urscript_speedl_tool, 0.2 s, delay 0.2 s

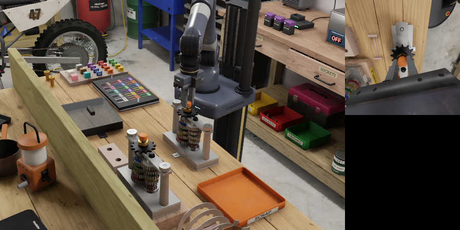R 78 759 1455, 0 100 -1, 70 1 72, 24. Base. Camera 959, 1 49 87, 100 -3 0

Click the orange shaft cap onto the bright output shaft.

speedl(in_tool([-0.002, -0.002, -0.036, 0.00, 0.00, 0.00]), a=5)
rq_move(255)
set_base([0.000, 0.000, 0.00])
